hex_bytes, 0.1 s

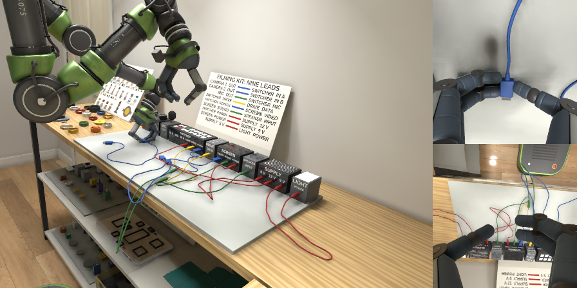R -78 160 757, 0 100 0, -81 0 58, 28, tips 0 -23 130, 12 22 131, -12 22 131. L -270 436 1218, -1 100 0, -71 -1 -71, 14, tips 0 19 128, 12 -12 130, -12 -12 130. Base. Camera 447, 2 33 95, 100 -7 0

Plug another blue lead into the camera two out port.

800800800800800800C6F8008008008008008008008008007FC7FA7F38128087F2FED800800800800800800800800800800800800
